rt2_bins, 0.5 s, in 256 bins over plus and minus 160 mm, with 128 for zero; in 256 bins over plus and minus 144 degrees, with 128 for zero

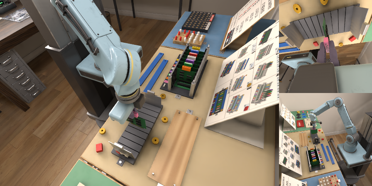R 437 -325 140, 0 2 -100, -1 -100 -2, 9. Base. Camera 629 -546 567, -37 53 -76, 88 46 -11

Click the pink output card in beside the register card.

0 135 151 181 127 128 128 255 128 128 128
